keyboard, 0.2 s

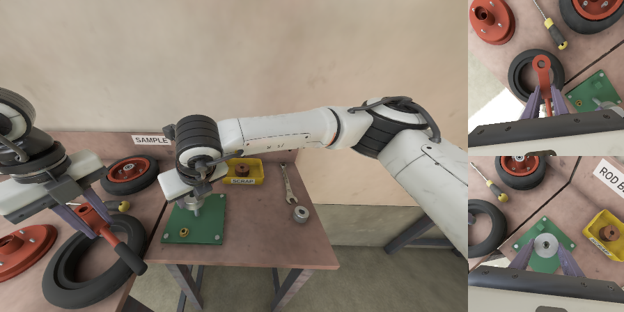R -113 353 279, -24 91 34, 82 0 57, 59. L -303 335 187, -1 100 0, 53 1 85, 25. Base. Camera 453, 0 60 80, 100 0 0

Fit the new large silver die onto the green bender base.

R> d1 f7 x10 L> x25
